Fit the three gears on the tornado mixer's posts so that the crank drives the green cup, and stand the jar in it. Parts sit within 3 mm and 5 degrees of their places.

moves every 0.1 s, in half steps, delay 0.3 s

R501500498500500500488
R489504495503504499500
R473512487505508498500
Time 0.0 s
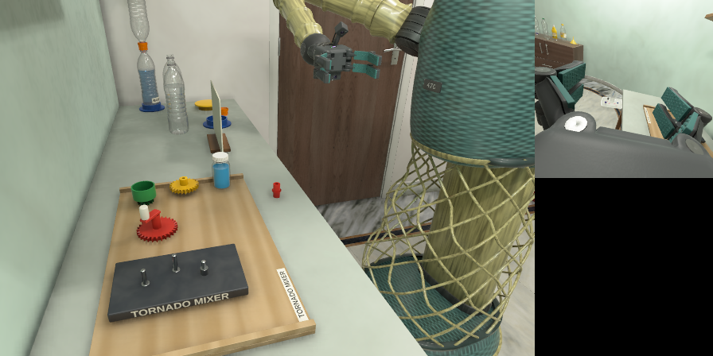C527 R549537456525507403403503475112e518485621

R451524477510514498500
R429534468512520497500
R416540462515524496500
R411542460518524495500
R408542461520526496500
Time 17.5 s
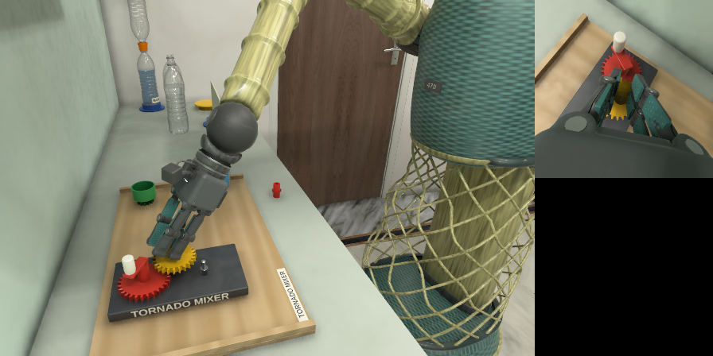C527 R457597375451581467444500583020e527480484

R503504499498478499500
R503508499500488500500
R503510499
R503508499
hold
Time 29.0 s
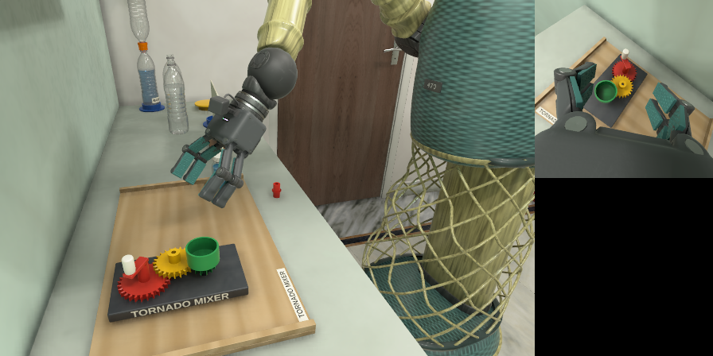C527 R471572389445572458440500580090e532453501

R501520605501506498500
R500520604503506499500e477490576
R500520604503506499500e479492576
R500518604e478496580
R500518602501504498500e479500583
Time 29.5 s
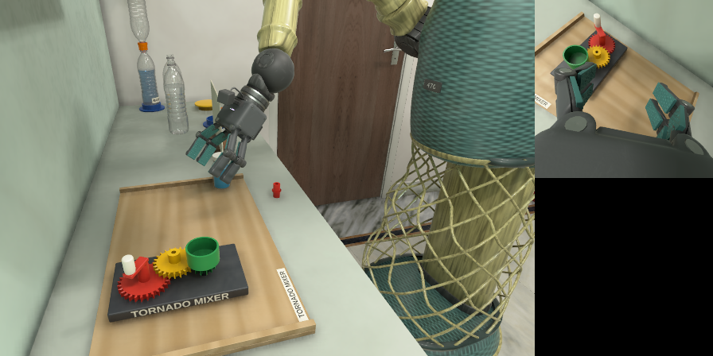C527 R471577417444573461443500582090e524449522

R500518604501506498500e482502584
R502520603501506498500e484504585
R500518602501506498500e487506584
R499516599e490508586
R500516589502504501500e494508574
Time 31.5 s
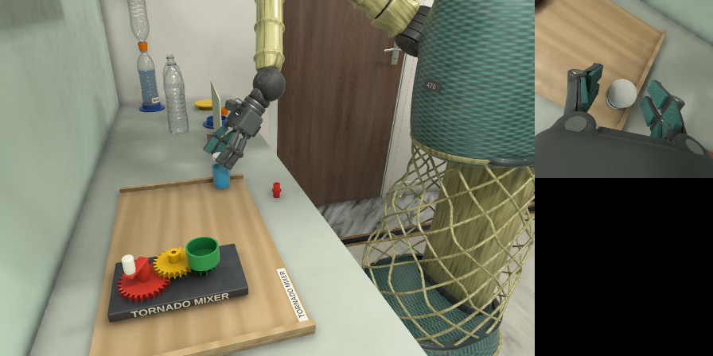C527 R467598468442574467451500587069e510463565

Re496508500
hold
hold
R503500499500500500460
R500500500500500500460
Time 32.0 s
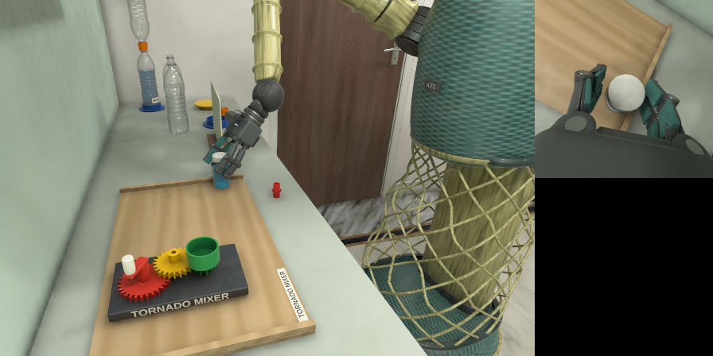C527 R467602468441574467451500587064e508467563

R500500500500500500460
R500500500500500500460
R500500500500500500490
R500500500500500500490
R500500500500500500490
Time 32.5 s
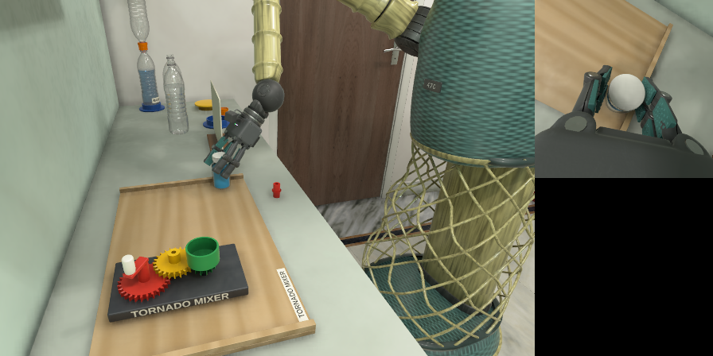C527 R467602468441574466451500587049e508467564

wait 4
R502482487
R503466470502498501500
R503456442503496499500
R504454416500492500500
R505460401500490500500
R505466396500488500500e522476415
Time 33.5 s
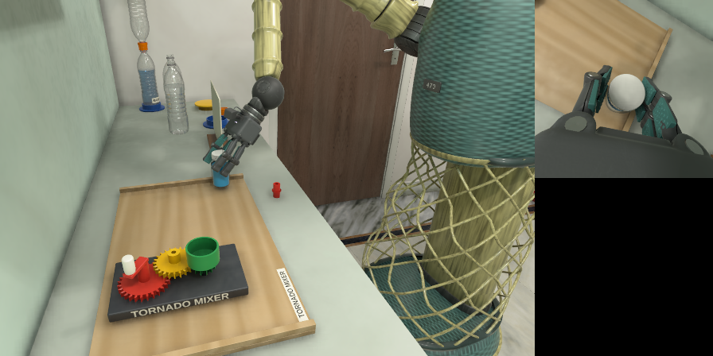C527 R467598463442574466450500586049e510461558

R506470394500486500500e525478414
R507470393499486502500e524484416
R506472394499486502500e526486417
R506472394500486500500e531488415
R506472394498488499500e536490415
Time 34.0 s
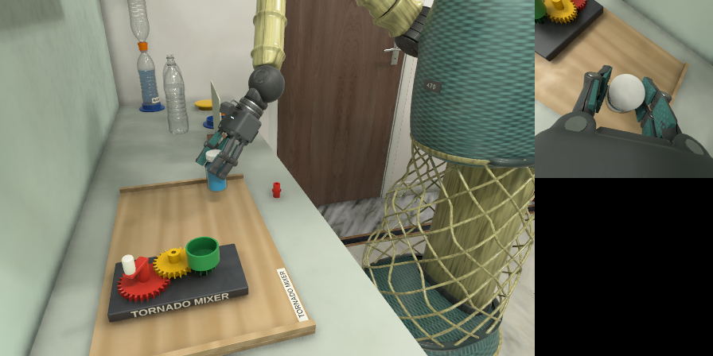C527 R468588435446574460441500580049e517455535

R506472394498488499500
R504470393499486502500
R504470393499486502500
R504476398500488500500
R506480399500488500500e552508409
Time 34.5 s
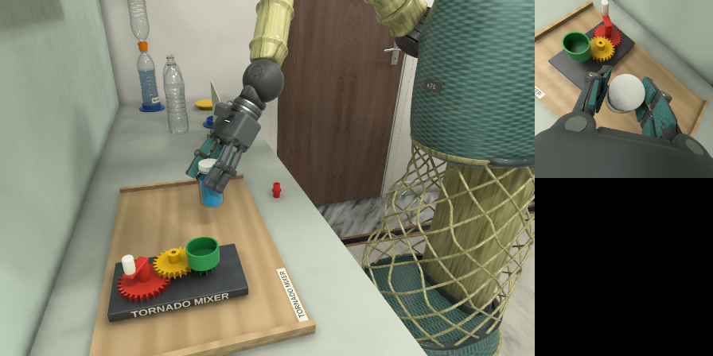C527 R470581406452574454431500572049e528452509

R507488406499490502500e504534455
R503502419499494502500e461556495
R497514450e448558511
R496518476e469540505
R502512492
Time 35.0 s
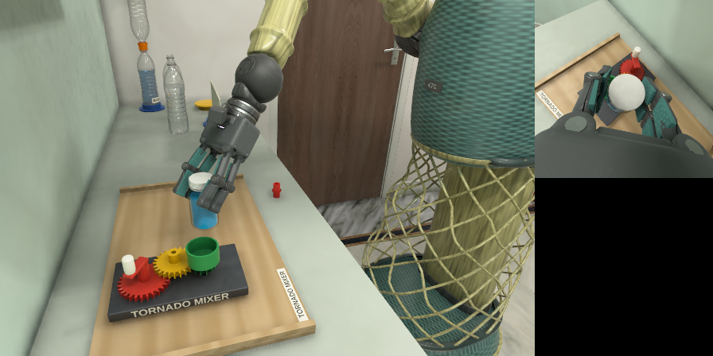C527 R472576378456574449424499565049e534458491

hold
hold
hold
hold
hold
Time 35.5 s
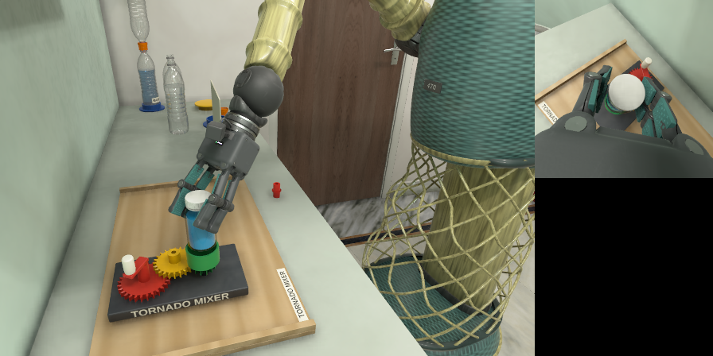C527 R471579373456574448423500564049e531463492

R500500500
R498502499
R498504499
R500506500
R502508501
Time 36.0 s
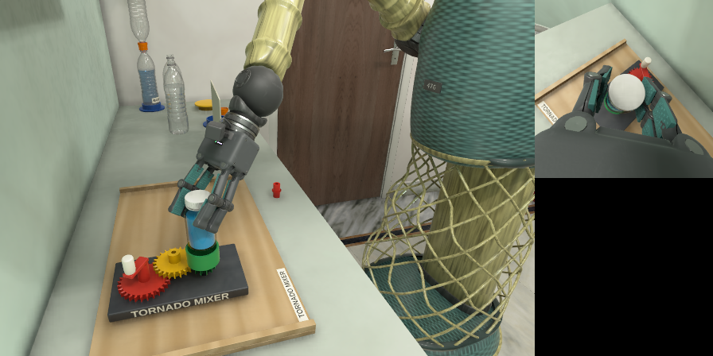C527 R471580373457574448423500564049e530463492

R502510501
R502510501
R500510500
R500510500e489510504
R502510501e486512507
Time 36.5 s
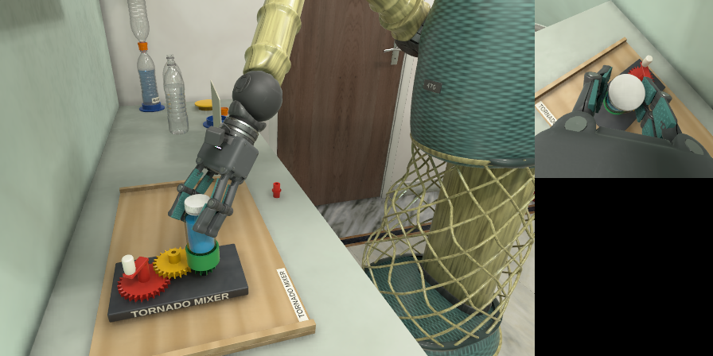C527 R471582373457574448423500564049e530465491

R502510501e488512506
R500510500e491512505
R500510500e491512505
R500510500e488512506
R502510501e488512506
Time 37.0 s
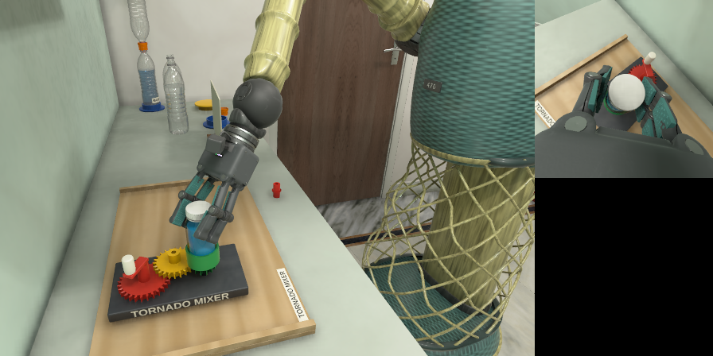C527 R471585373457574448423500564049e527468492

R502506501
hold
hold
R500500500500500500521
hold
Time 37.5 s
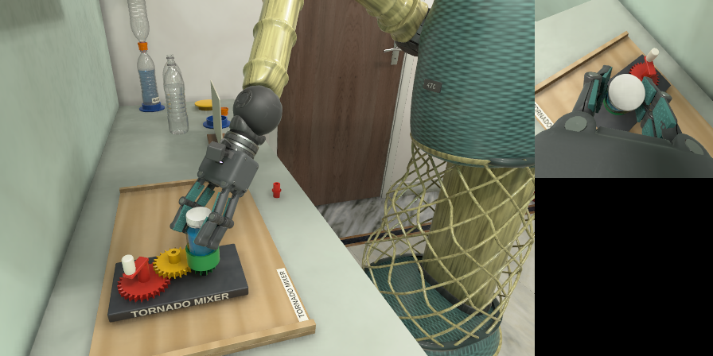C527 R471588373456574448423500564049e525470493

hold
hold
hold
hold
R506482505
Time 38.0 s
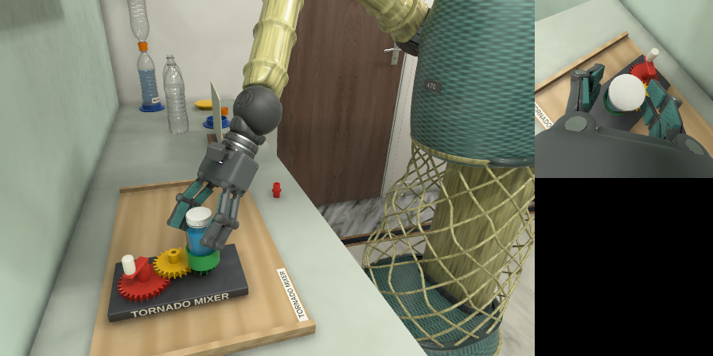C527 R471588373456574448423500564070e525470493

R512460512500500500540
R519434525500500500540
R526420534500500500540
R528424535500500500527
R527436531e523440535
R522456524e519456525
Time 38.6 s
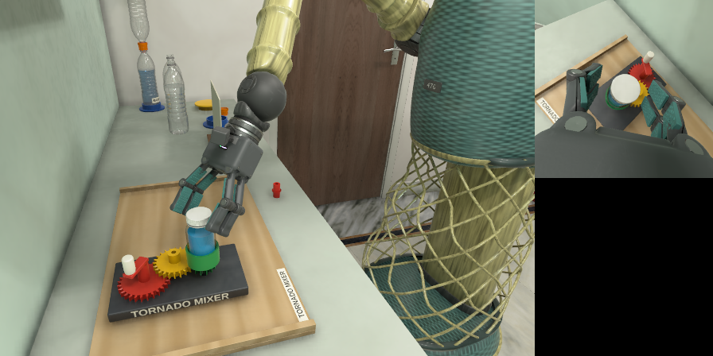C527 R474577377456574448423500564096e528459499

R515474516e511474519
R505488509e505488509
R501496503
hold
hold
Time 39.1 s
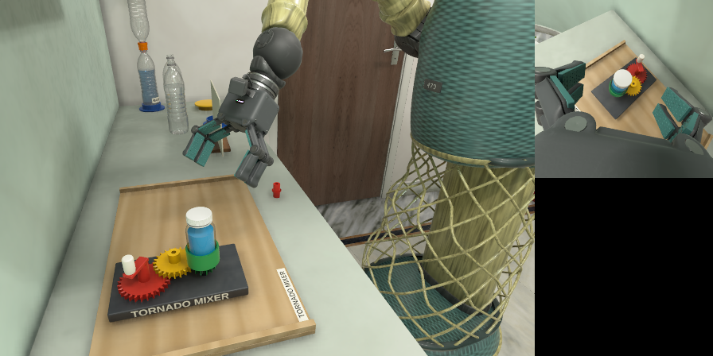C527 R480564383456573448423500564112e532449506

R500500500
hold
hold
hold
hold
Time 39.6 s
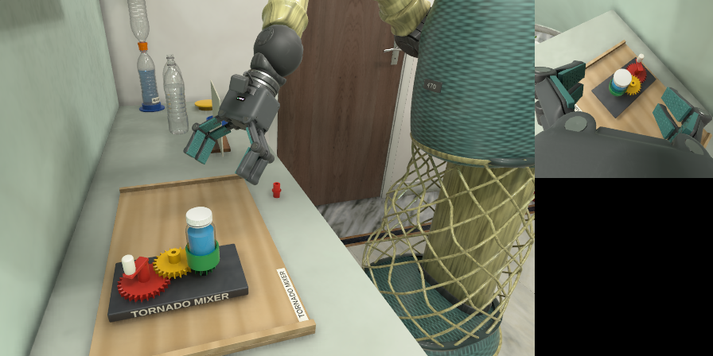C527 R480564383456574448423500564112e532449505

hold
hold
hold
hold
hold
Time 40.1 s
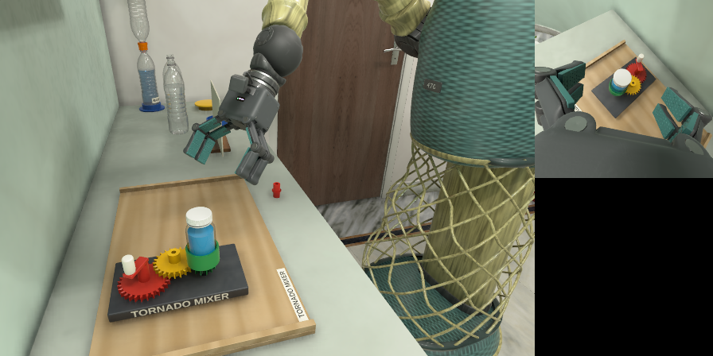C527 R480564383456574448423500564112e532449505

done
